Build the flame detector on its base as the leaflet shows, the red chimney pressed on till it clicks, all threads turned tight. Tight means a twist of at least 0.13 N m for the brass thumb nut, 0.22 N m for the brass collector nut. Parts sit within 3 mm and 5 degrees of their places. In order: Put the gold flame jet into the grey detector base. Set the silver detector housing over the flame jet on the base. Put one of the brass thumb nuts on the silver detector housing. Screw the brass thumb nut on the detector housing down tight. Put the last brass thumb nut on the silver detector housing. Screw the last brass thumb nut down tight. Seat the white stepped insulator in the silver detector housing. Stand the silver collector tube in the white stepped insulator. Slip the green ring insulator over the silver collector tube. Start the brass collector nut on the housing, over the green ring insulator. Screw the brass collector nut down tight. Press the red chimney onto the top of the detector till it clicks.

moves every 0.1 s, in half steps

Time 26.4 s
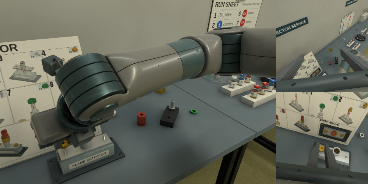C527 R458581342459577549577500564018e552530362 L476454332513555582599494488128e413474247

R503508499
R503512499
R503514499
R503512499
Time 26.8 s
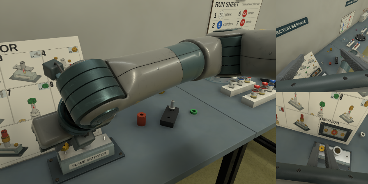C527 R458583342459577548577500564018e552531362 L476454331513555582599494488128e413474247

R503510499
R503508499
R503504499
hold
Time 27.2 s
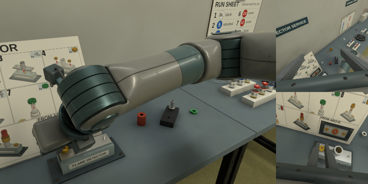C527 R458585342459577548577500564018e552532362 L476454331513555582599494488128e413474247

hold
R504500500500500500511
hold
hold
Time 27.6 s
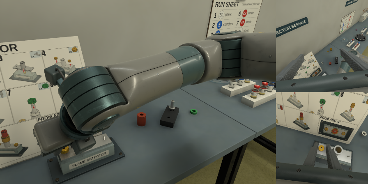C527 R458586342459577548577500564029e552533362 L476454332513555582599494488128e413474247

hold
R501498498497500496500
R501498498489500490500
R500500500480500483500
R501500503470500475500
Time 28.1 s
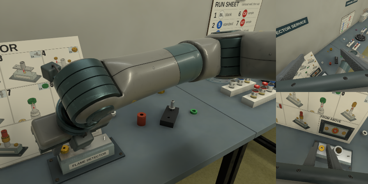C527 R458586342463582544577500564029e552532361 L476454331513555582599494488128e413474247

R501500503462500469500
R503500499459500467500
R505500494456500463500
R509502491454498462500
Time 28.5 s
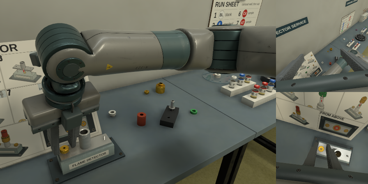C527 R458586342481595524577500564029e549528361 L476454332513555582599494488128e413474247

R510500489459482463500
R510500489468454467500
R507498490480422478500
R505498496490394488500
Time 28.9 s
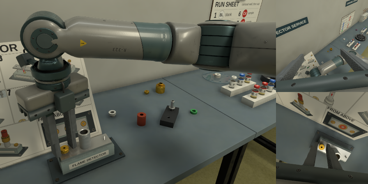C527 R459587341499600502561500579029e543526358 L476454332513555582599494488128e413474247

R504498497497378496500
R503498499500368500500
R504498500500366500500
R504498500500366500500
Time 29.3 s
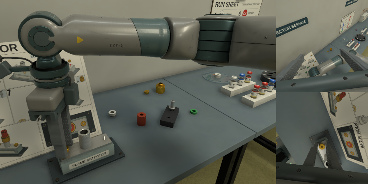C527 R460587340500600500491500600029e543523358 L476454331513555582599494488128e413474247

R503500499500366500500
R503500499500366500500
R503498499500366500500
R503498499500366500500
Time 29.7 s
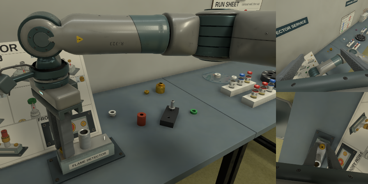C527 R460587340501600500422500563029e543520358 L476454331513555582599494488128e413474247

R503496499499366502500
R503498499500366500500
R503498499500366500500
R503498499500366500500
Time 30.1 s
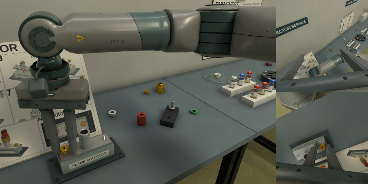C527 R460587340500600500401500489029e543518359 L476454331513555582599494488128e413474247

R503498499500366500500
R503498499500366500500
R503498499500370500500
R503498499500374500500
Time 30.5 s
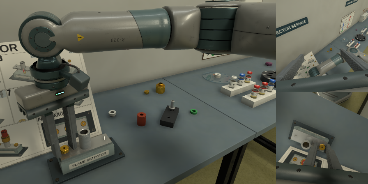C527 R460587340500600500438500422029e543517359 L476454331513555582599494488128e413474247

R503498499500390500500
R503498499500412500500
R503498499500442500500
R503498499500470500500
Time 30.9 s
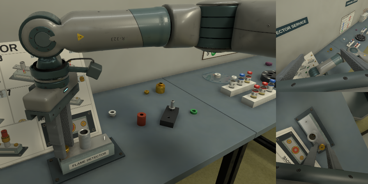C527 R460587340500600500489500401029e543516359 L476454331513555582599494488128e413474247

R503498499500488500471
hold
hold
hold
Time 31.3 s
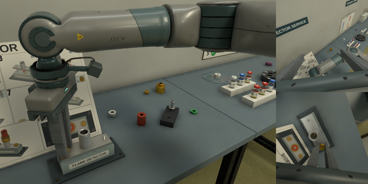C527 R460587340500600500495500400018e543516359 L476454331513555582599494488128e413474247

R503498499500526500500
R503498499500570500500
R503498499500612500500
R502498501500634500500e497516496
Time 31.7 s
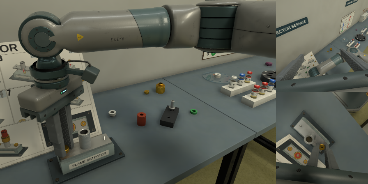C527 R460587340500600500454500411018e543516359 L476454331513555582599494488128e413474247

R502498501500640500500
R504498502500642500500
R504498502500642500500
R504498502500642500500
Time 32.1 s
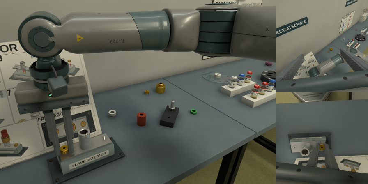C527 R459587340500600500403500475018e543518359 L476454331513555582599494488128e413474247

R504498502500642500500
R504498502500642500500
R504498502500644500500
R506498501500644500500
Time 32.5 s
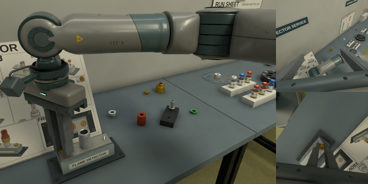C527 R459587340500600500417500555018e543520358 L476454331513555582599494488128e413474247

R506498501500642500500
R506498501500642500500e497518496
R506498501501642498500
R506498501501642498500
